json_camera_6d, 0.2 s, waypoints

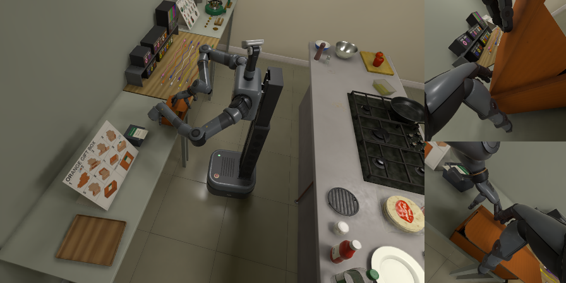R -219 -253 1661, -15 60 79, -98 -19 -4, 96, tips 17 -15 121, 29 104 124, 6 108 125, -18 107 121. L -380 -182 1714, -10 44 89, 11 90 -43, 96, tips 17 13 122, 29 -106 123, 6 -107 125, -18 -107 121. Base. Camera 2161, 7 -62 -78
{"right": {"position": [-0.219, -0.253, 1.661], "rotation": [-0.130, 0.776, -0.617, -0.981, -0.193, -0.035], "gripper": 0.096, "thumb": [0.017, -0.015, 0.121], "index": [0.029, 0.104, 0.124], "middle": [0.006, 0.108, 0.125], "ring": [-0.018, 0.107, 0.121]}, "left": {"position": [-0.380, -0.182, 1.714], "rotation": [0.989, -0.055, 0.138, 0.109, 0.898, -0.427], "gripper": 0.096, "thumb": [0.017, 0.013, 0.122], "index": [0.029, -0.106, 0.123], "middle": [0.006, -0.107, 0.125], "ring": [-0.018, -0.107, 0.121]}, "base": [0.000, 0.000, 0.000]}

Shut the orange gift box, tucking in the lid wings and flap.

{"right": {"position": [-0.240, -0.248, 1.675], "rotation": [-0.132, 0.780, -0.612, -0.965, -0.242, -0.100], "gripper": 0.093, "thumb": [0.017, -0.010, 0.123], "index": [0.029, 0.106, 0.124], "middle": [0.006, 0.107, 0.125], "ring": [-0.018, 0.107, 0.121]}, "left": {"position": [-0.380, -0.181, 1.714], "rotation": [0.990, -0.049, 0.132, 0.102, 0.898, -0.428], "gripper": 0.095, "thumb": [0.017, 0.013, 0.122], "index": [0.029, -0.106, 0.124], "middle": [0.006, -0.107, 0.125], "ring": [-0.017, -0.107, 0.121]}, "base": [0.000, 0.000, 0.000]}
